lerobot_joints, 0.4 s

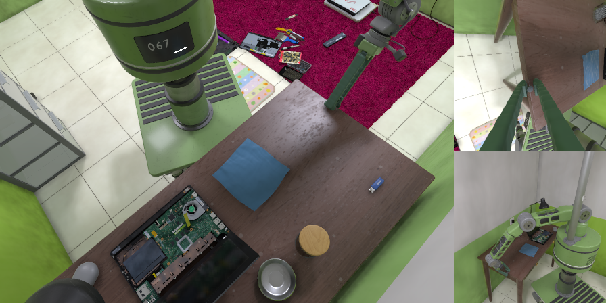R joints -71 90 55 -24 61 63, 359 488 10, 21 -46 -86, 36 -79 50, 18. Torso joints 186. Camera 807 23 803, -44 6 -89, 30 95 -9
{"j1.pos": -70.8, "j2.pos": 89.5, "j3.pos": 54.9, "j4.pos": -23.7, "j5.pos": 60.5, "j6.pos": 62.7, "grip.pos": 13, "t1.pos": 186.0}

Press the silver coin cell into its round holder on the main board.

{"j1.pos": -70.7, "j2.pos": 89.2, "j3.pos": 55.2, "j4.pos": -23.4, "j5.pos": 60.2, "j6.pos": 62.4, "grip.pos": 9, "t1.pos": 185.9}
